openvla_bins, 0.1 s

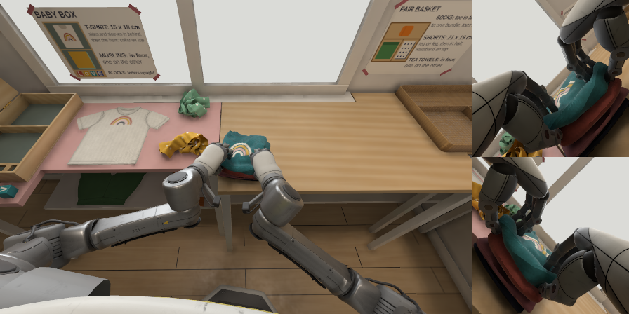R 73 32 700, 4 12 99, -25 -96 13, 18, tips 16 33 134, 25 67 136, 6 67 136, -11 68 131. L -40 15 712, 16 13 98, -43 90 -5, 26, tips 15 -28 134, 25 -70 135, 6 -70 135, -12 -67 131. Base. Head 9 52. Camera 1495, 0 -62 -79

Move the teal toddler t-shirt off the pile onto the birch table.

128 128 128 128 128 128 25 128 129 128 128 127 128 128 126 128 128 127 128 128 127 128 128 128 128 46 128 127 128 128 129 128 128 129 128 128 129 128 128 128 128 128 128
